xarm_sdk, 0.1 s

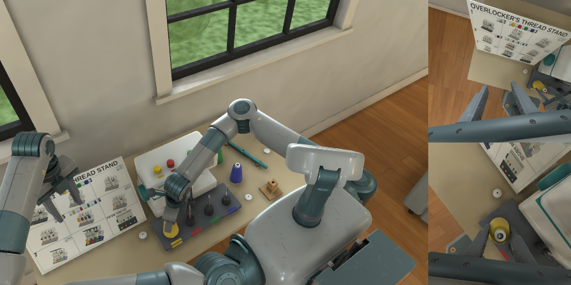R 446 195 107, 12 12 -99, 71 -70 0, 48. L 484 480 403, 0 0 -100, 41 -91 0, 58. Base. Camera -146 424 1204, 56 -40 -72, -56 -83 3
right.set_servo_cartesian([446.2, 194.8, 106.5, 179.8, -9.8, 45.2])
right.set_gripper_position(316)
left.set_servo_cartesian([483.9, 479.6, 402.8, 180.0, -0.2, 24.4])
left.set_gripper_position(383)
base.move(0.0, 0.0, 0.0)

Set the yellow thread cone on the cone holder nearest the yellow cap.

right.set_servo_cartesian([445.9, 194.8, 97.2, 179.7, -9.8, 45.2])
right.set_gripper_position(251)
